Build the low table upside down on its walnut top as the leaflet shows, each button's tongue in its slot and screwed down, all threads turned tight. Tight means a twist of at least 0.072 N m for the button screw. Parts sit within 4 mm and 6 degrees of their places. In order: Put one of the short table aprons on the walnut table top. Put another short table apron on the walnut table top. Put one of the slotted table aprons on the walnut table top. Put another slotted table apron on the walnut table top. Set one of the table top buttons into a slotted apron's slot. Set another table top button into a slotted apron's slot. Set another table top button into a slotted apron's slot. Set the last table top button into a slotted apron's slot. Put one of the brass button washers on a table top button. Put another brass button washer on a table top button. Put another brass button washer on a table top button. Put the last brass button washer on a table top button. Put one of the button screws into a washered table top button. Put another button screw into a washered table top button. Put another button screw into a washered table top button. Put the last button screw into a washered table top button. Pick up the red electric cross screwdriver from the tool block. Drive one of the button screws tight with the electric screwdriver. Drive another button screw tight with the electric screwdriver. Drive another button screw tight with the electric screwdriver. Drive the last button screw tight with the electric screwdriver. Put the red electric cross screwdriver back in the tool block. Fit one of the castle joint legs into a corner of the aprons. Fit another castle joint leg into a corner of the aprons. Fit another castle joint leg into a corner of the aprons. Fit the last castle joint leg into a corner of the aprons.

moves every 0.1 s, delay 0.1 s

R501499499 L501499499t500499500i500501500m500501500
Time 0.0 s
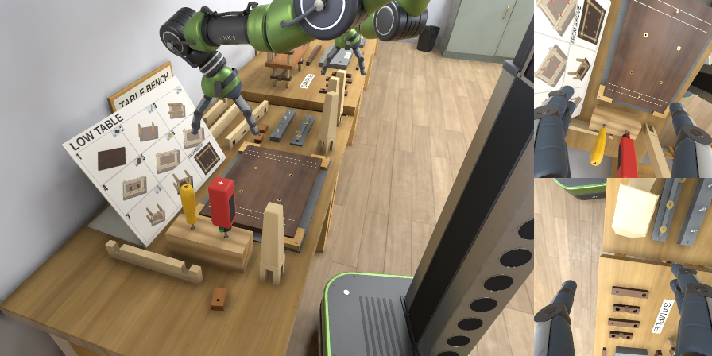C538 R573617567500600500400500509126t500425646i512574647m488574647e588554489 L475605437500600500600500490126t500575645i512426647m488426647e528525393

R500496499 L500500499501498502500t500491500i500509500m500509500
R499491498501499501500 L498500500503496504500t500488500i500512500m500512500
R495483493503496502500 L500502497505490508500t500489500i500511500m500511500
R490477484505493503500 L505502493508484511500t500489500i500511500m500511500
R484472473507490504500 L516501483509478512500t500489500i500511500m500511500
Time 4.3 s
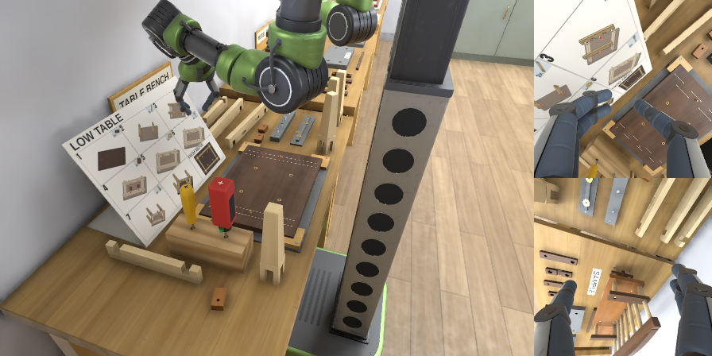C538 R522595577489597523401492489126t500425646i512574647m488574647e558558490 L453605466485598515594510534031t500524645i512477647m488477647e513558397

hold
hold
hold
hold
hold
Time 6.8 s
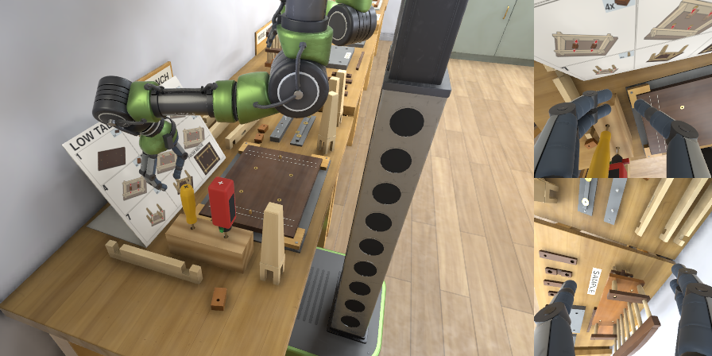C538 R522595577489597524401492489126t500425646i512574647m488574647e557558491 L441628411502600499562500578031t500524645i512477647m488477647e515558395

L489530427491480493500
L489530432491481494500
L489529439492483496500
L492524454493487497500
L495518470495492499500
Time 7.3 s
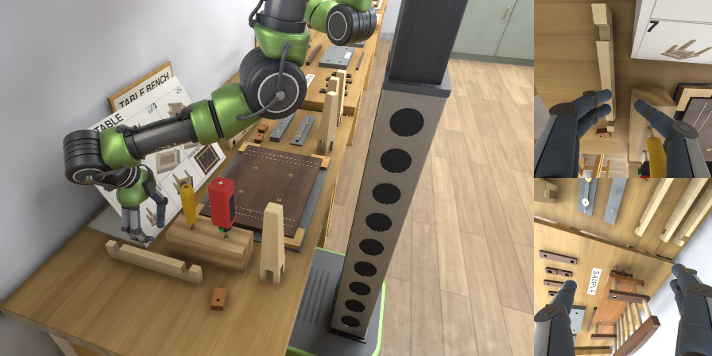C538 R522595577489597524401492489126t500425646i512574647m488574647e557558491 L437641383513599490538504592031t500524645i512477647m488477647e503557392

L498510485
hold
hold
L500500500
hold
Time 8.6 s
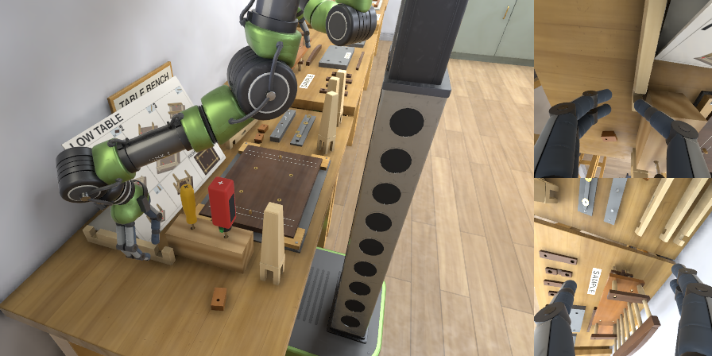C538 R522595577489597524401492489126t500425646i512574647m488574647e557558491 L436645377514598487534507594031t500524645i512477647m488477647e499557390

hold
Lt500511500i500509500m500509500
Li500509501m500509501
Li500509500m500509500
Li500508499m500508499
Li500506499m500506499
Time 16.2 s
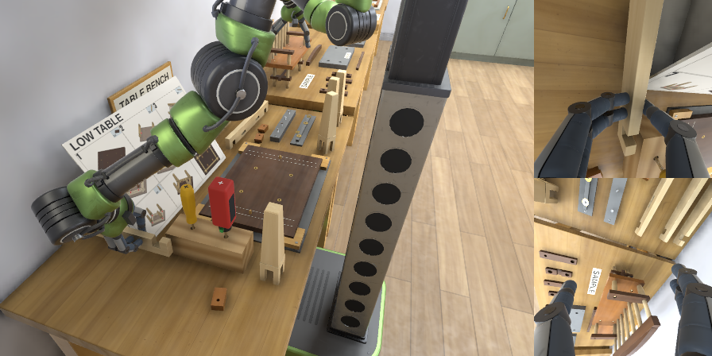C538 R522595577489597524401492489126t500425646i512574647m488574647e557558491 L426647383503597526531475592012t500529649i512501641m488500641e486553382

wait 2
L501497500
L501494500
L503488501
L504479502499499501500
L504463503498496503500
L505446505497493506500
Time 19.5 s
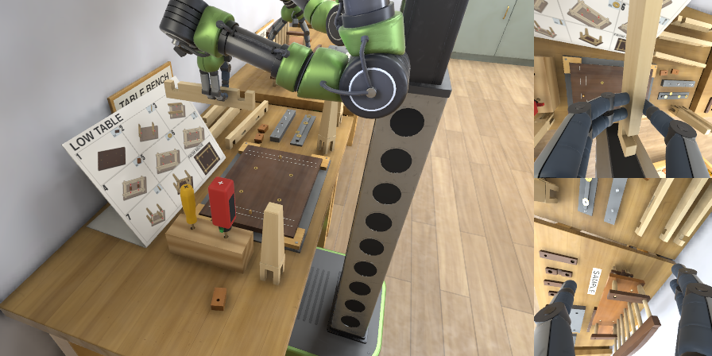C538 R522595577489597524401492489126t500425646i512574647m488574647e557558491 L474589447504596526531474591012t500529649i512501640m488500641e545553384

L548553533502500500500
L552555527
L554556525
L553556525502499500500
L553557525
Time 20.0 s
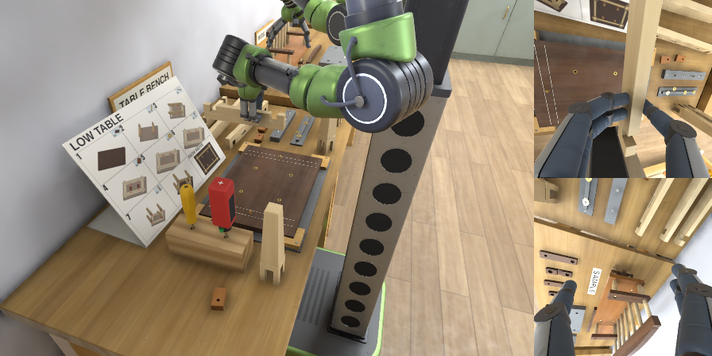C538 R522595577489597524401492489126t500425646i512574647m488574647e557558491 L495611461505596527532473591012t500529649i512501640m488500641e542549365

L552556526
L551555525502500500500
L545552522
L537547518502500499500
L524536512502499499500
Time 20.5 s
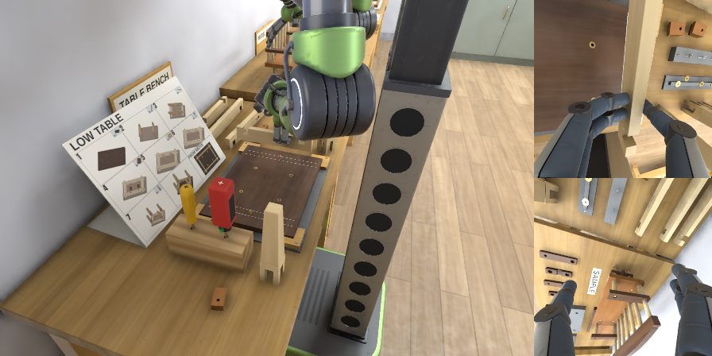C538 R522595577489597524401492489126t500425646i512574647m488574647e557558491 L516635470505596528532472591012t500529649i512501640m488500641e522551360

L513525507
L505513503
hold
hold
hold
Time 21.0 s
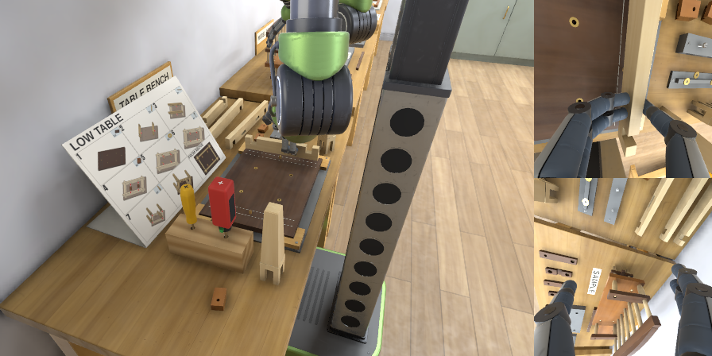C538 R522595577489597524401492489126t500425646i512574647m488574647e557558491 L521644473506596529531471590012t500529649i512501640m488500641e517554366

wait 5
L500501499500500501500
L500503500
L499505500500501502500
L499506501
L499506500
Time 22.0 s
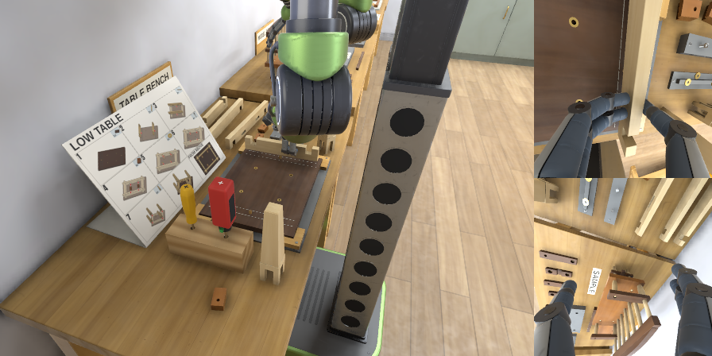C538 R522595577489597524401492489126t500425646i512574647m488574647e557558491 L520645473505596529531471590012t500529649i512501640m488500641e517554366

L500506499500500501500
L500505499
L501505499
L501505500
L500506500
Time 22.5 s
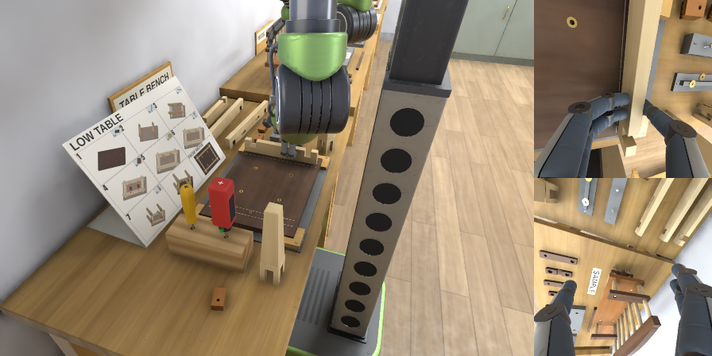C538 R522595577489597524401492489126t500425646i512574647m488574647e557558491 L520647473504596529532472590012t500529649i512501640m488500641e517554368

L500506500
L500505500
hold
L500499499
hold
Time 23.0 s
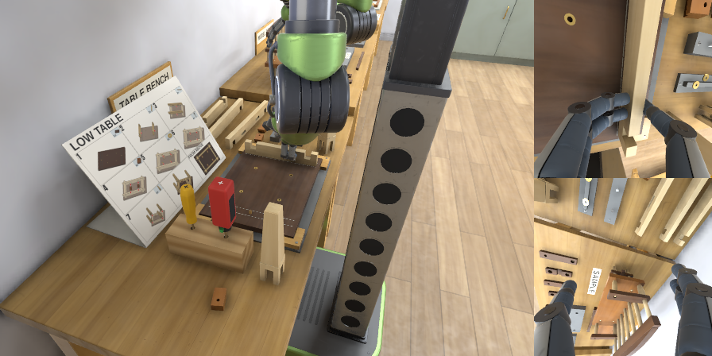C538 R522595577489597524401492489126t500425646i512574647m488574647e557558491 L520649473504596529532471590012t500529649i512501640m488501640e517554369

L501499500
hold
hold
hold
Lt500497499i500493505m500493505
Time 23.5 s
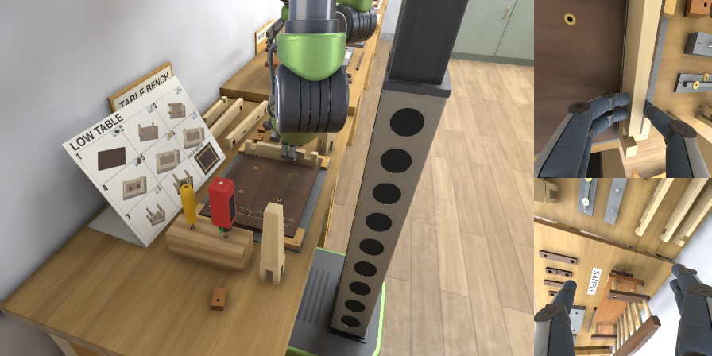C538 R522595577489597524401492489126t500425646i512574647m488574647e557558491 L520649473504596529532472590012t500529649i512501640m488501640e517554369

Lt500516498i500490505m500491505
Li500487506m500489506
Lt500516498i500490505m500491505
L500501499t500500499i500497503m500498502
Lt500491499i500502500m500502499
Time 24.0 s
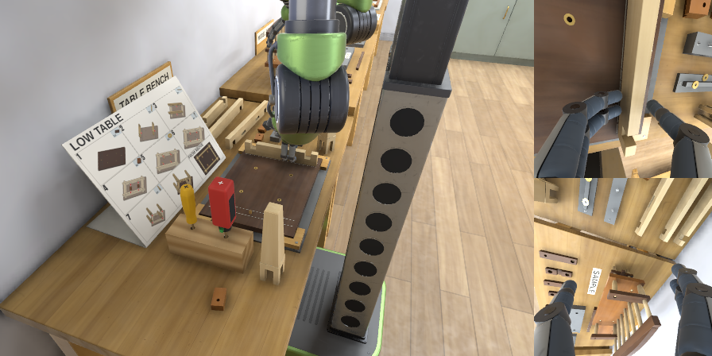C538 R522595577489597524401492489126t500425646i512574647m488574647e557558491 L520649473504596529532472590038t500544647i512489647m488490647e517554369

Lt500489500i500504499
Lt500492499i500503499m500502499
Li500502499
hold
Lt500499500
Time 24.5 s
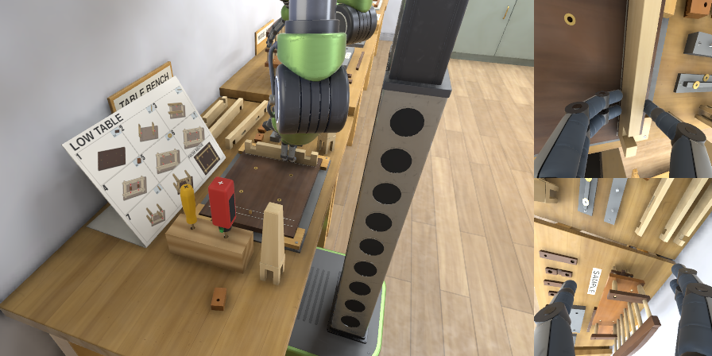C538 R522595577489597524401492489126t500425646i512574647m488574647e557558491 L520649473504596529532472590024t500533645i512492646m488492646e517554369

Lt500499500
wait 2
L501498499
L501497499
L501495499
L500491500
L500482500
L500472500
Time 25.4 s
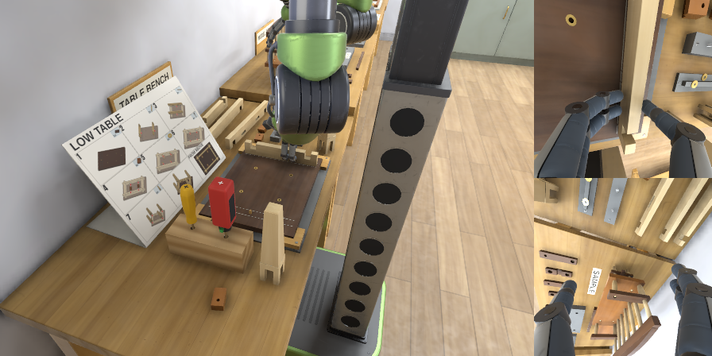C538 R522595577489597524401492489126t500425646i512574647m488574647e557558491 L520648473504596529532472590024t500533645i512492646m488492646e517554368

L501470499
L501473499
L500482499
L500491499
hold
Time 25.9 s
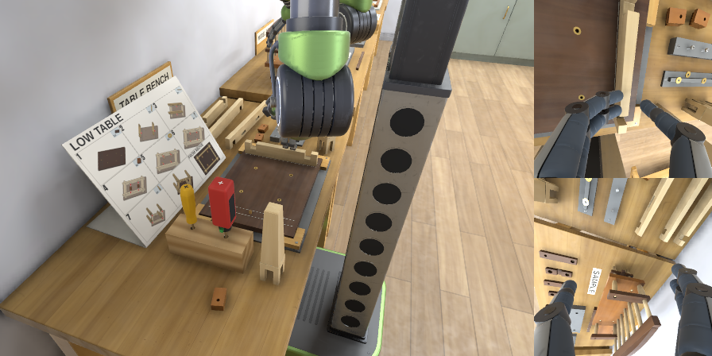C538 R522595577489597524401492489126t500425646i512574647m488574647e557558491 L520637473504596529532471590024t500532645i512492646m488492646e517553363

hold
hold
R493501504502504502500t500508500i500492500m500492500 L496496497
R485504510503508505500t500512500i500488500m500488500 L489491493
R470508519506516511500t500511500i500489500m500489500 L473485484
R459511525507523516500t500510499i500490499m500490499 L459481476
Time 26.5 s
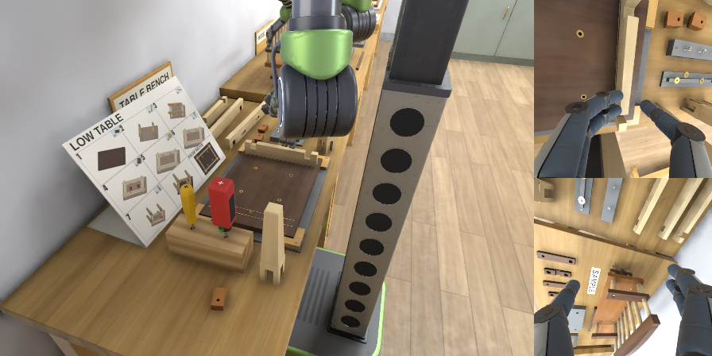C538 R520596578488596526401490492117t500432646i512566647m488566647e556558493 L519635472504596529532471590024t500532645i512492646m488492646e518552362

R453513525506527520500t500511500i500489500m500489500 L447479469
R455514521504529521500t500511500i500489500m500489500 L442480466500500500500
R459515516501530521500t500512500i500488500m500488500 L439480465
R463515511498532520500t500511500i500489500m500489500 L438481463
R466515506495533520500t500511500i500489500m500489500 L435480462
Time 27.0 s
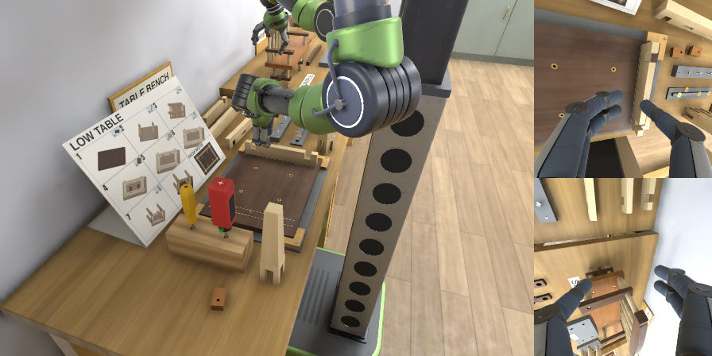C538 R501601588476589540411464527083t500449646i512549647m488549647e549558502 L497627460504596529532471590024t500532645i512492646m488492646e539550364

R469516501493534519500t500511500i500488500m500488500 L432480460499500500500
R473516495490535517500t500512500i500488500m500488500 L432479456498498500500
R476516491487536515500t500512500i500488500m500488500 L437479449496494500500
R480516486485536513500t500512500i500488500m500488500 L446478442494489500500
R483517482483536510500t500507498i500494499m500494499 L455477435491483500500
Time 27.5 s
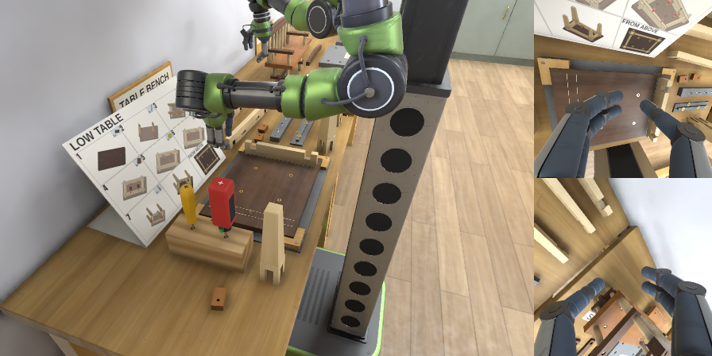C538 R488608589475587543447450569048t500467646i512532647m488532647e545558508 L470618443503596529530471591024t500532645i512492646m488492646e544553386

R488517477481536507500t500503500i500497500m500497500 L462477430489479500500
R491517473480536504500t500507499i500495499m500495499 L466477426488476501500
R493517469479535501500t500514496i500489497m500489497 L467477425489475502500
R494517466478534498500t500503499i500497499m500497499 L468476425489474503500
R493517466479535497500t500495501i500503501m500503501 L468476425490474503500
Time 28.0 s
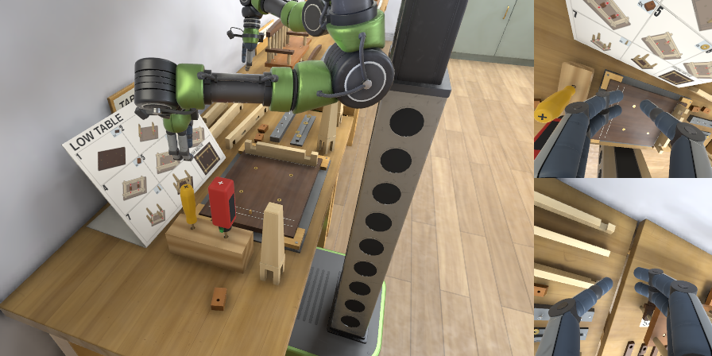C538 R482616579486594530496469595024t500480644i512521646m488521646e542557511 L452609414496598517503483599024t500532645i512492646m488492646e540555398

R490517469482536496500i500505502m500505502 L467476425490474504500
R485517475486538497500 L467477425491474505500
R480517481490539499500 L467476425491474506500
R476518487494540501500 L468476425492474506500
R473518490496541501500 L470475424493475507500
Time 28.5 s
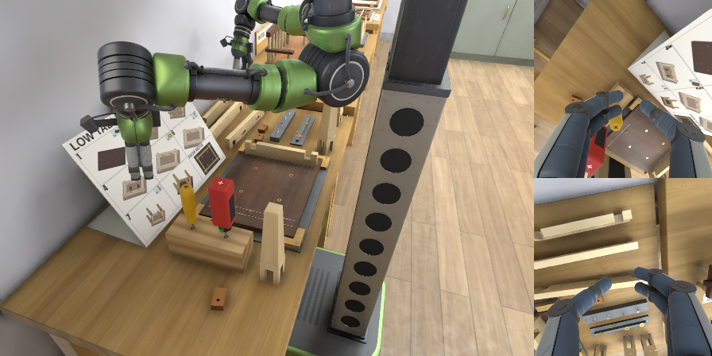C538 R477624567500600509546492588031t500476645i512523647m488523647e541557512 L438599383486599502467494594024t500532645i512492646m488492646e529557401

R472519492497542501500 L475475424494478506500
R471518492498542501500 L483473423495483505500
R471518492499542500500 L492471422496488504500
R471518493499541500500 L500469422
R472518493499541500500 L504468423498496502500
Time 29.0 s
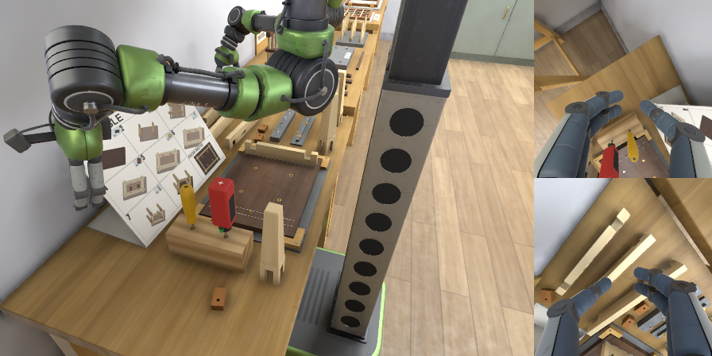C538 R465632563504600503589495546031t500475645i512523647m488523647e539557511 L428588351480597489442497581024t500532645i512492646m488492646e515558394

R473518493499539500500 L506468425499497501500
R475517493500536499500 L507472435
R478515494500531499500 L506478450
R482513496500525499500 L504486469499499500500
R487512497500520500500 L503492485
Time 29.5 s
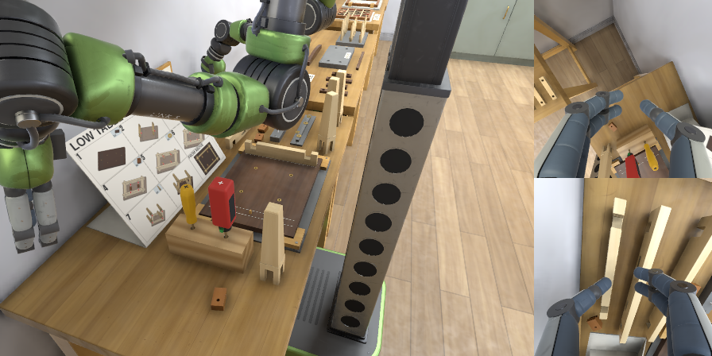C538 R453640560507600499599493493031t500475645i512523647m488523647e534556512 L430576321478597487438496579024t500532645i512492646m488492646e502556377

R491510498500515500500
R495508498500510500500
R497506499500506500500
R498504500500504500500
R499503500 L501500500
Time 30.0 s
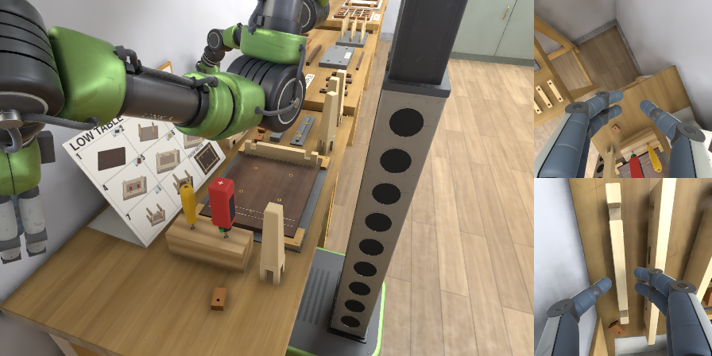C538 R449644559507600497596493471031t500475645i512523647m488523647e530555513 L430574317478597486438497578024t500532645i512492646m488492646e501555375

hold
hold
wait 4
R501500500
R501500501
hold
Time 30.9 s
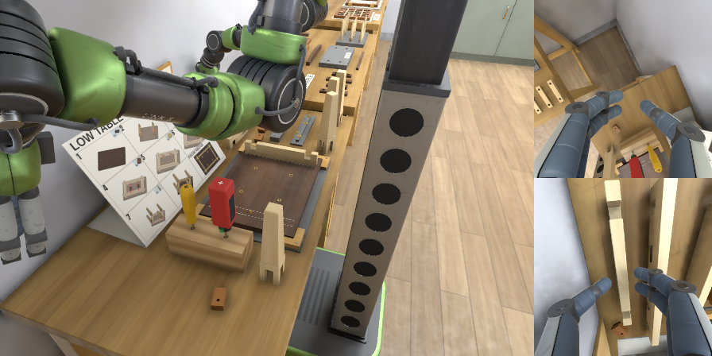C538 R448645559507600497595492470031t500475645i512523647m488523647e529554513 L430574317478597486438497578024t500532645i512492646m488492646e501555375

hold
hold
R502505501
R502511501501501500500
R501519500
R500524500
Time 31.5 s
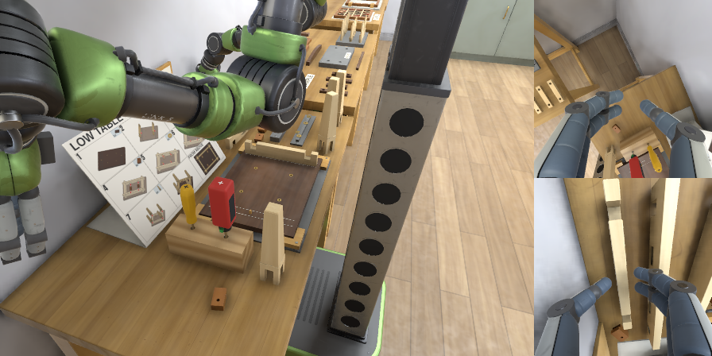C538 R449647559507600498595492469031t500475645i512523647m488523647e528554514 L430574317478597486438497578024t500532645i512492646m488492646e501555375

R500525500
R501523501
R501516501
R502510501
R501504500
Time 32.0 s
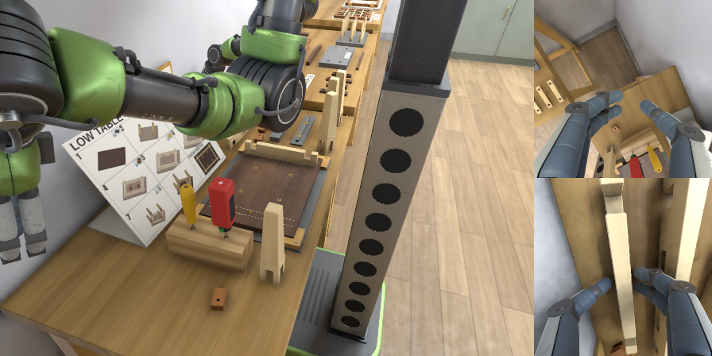C538 R449657560507600498595492469031t500475645i512523647m488523647e523552517 L430574317478597486438497578024t500532645i512492646m488492646e501555375

hold
hold
hold
Rt500503501i500496500m500496500
Rt500504501i500495500m500495500
Rt500505500i500495500m500495500
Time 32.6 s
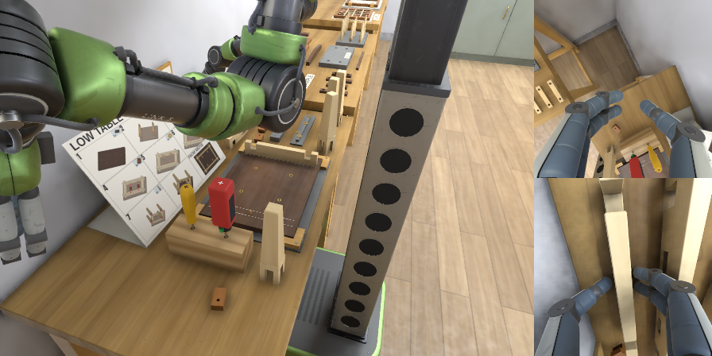C538 R449658559507600498595493469028t500477646i512522647m488522647e522551518 L430574317478597486438497578024t500532645i512492646m488492646e501555375

Rt500506500i500495500m500495500
Rt500506500i500495500m500495500
Rt500505500i500495500m500495500
Ri500495500m500494500
Rt500505498i500497499m500497499
Rt500512494i500492496m500492496
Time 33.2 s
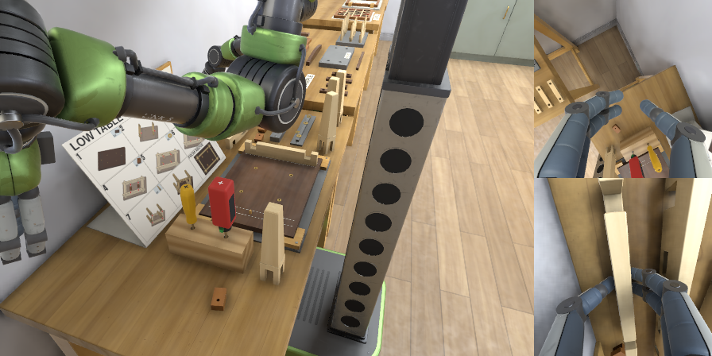C538 R448657559507600498595493469015t500483646i512515647m488515647e522551518 L430574317478597486438497578024t500532645i512492646m488492646e501555375

Rt500519491i500487494m500487494
Rt500519491i500485494m500485494
R501497501i500485494m500485494
R501495500
R501489499
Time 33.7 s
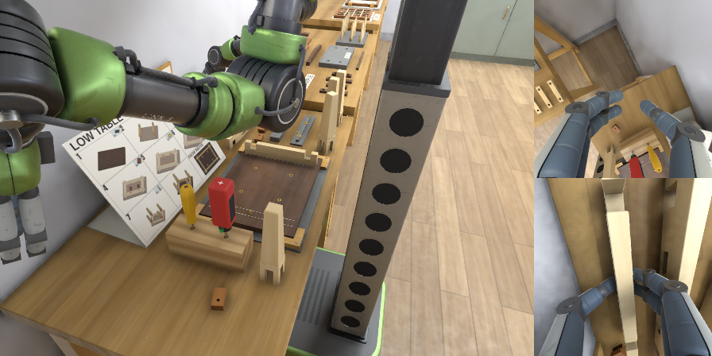C538 R449658559507600498595493469013t500485645i512515647m488515647e522551518 L430574317478597486438497578024t500532645i512492646m488492646e501555375

R502484497500498500500
R505475487500495500500
R511469474500490500500
R518466456500484501500
R524467442500479501500
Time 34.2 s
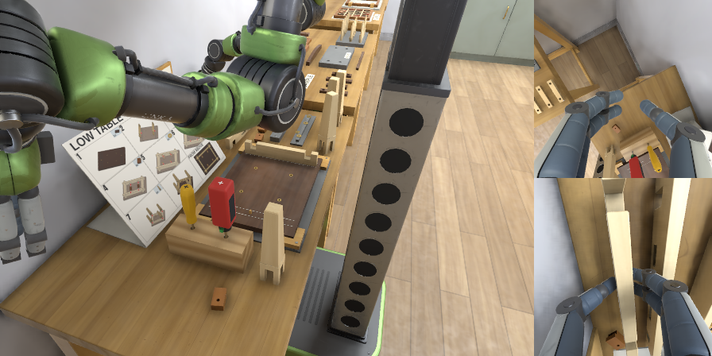C538 R450650556507600499596493474013t500485645i512515647m488515647e529555512 L430574317478597486438497578024t500532645i512492646m488492646e501555375

R528469431499476501500
R529470427499474501500
R529471426499473501500
R529472426499473500500
R529472427499473500500
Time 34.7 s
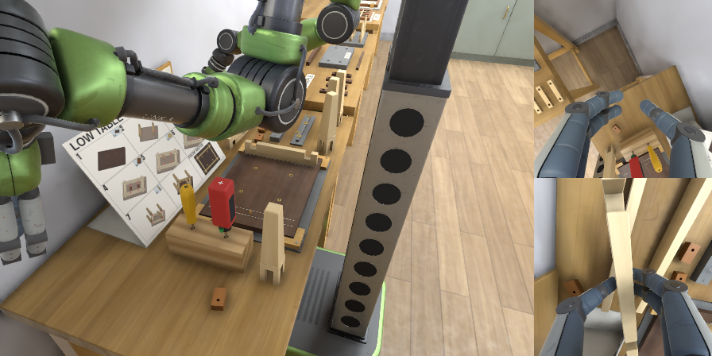C538 R460637528506600501600494507012t500486645i512515647m488515647e553558499 L430575317478597486438497578024t500532645i512492646m488492646e501555375

R529472426499473500500
R529473426499473500500t500517493
R528477425499473500500
R525487425499473500500
R521498424499473500500
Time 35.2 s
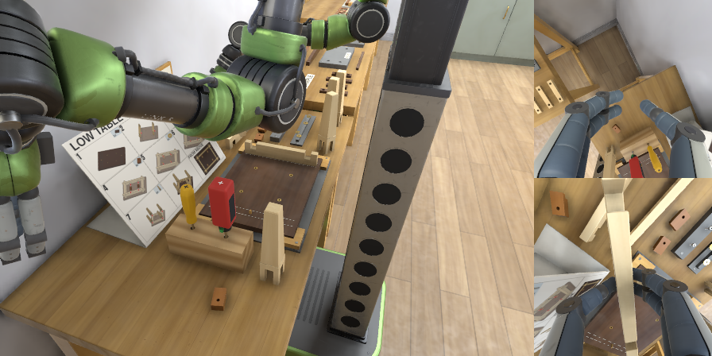C538 R472625497505600504589494545013t500485645i512515647m488515647e570556498 L430575317478597486438497578024t500532645i512492646m488492646e500555375

R518510422499474499500
R517518421499476499500
R516522420499478499500
R517523420499480500500
R517522419499480500500
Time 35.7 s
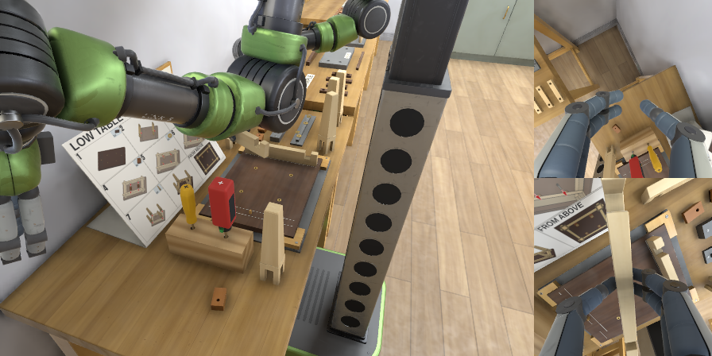C538 R480629465504600506567493574013t500485645i512515647m488515647e568557506 L430574317478597486438497578024t500532645i512492646m488492646e500555375

R519522420499481499500
R519522420499481499500
R518523422499482499500
R515524432499484499500
R512525445499487499500
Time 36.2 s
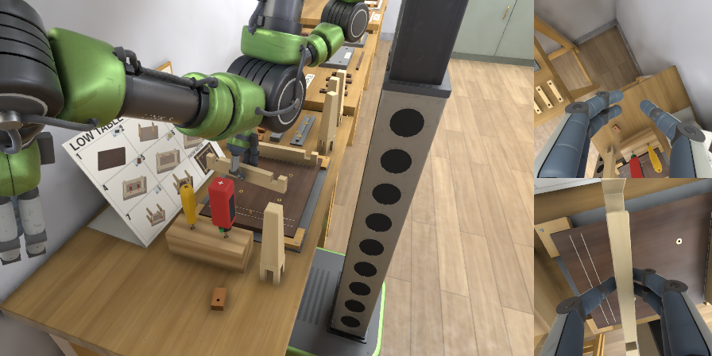C538 R487638431503600508543492590013t500485645i512515647m488515647e553558500 L430575317478597486438497578024t500532645i512492646m488492646e500555375

R508522465499492500500
R505517481499496500500
R503510493t500516493i500484493m500484493
hold
hold
